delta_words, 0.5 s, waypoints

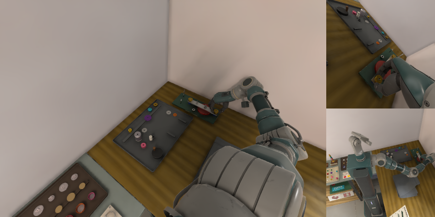R 299 627 544, 0 100 1, -94 -1 33, 22, tips 15 27 124, 24 63 126, 6 64 125, -10 40 66, -21 39 59. Base. Head -46 48. Camera 683, 0 75 67, 100 0 0

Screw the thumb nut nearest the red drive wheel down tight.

R near 1 cw 46 tipleft 1 close 18t503521493i499488497m499490496r500500495l500500495 B500500500
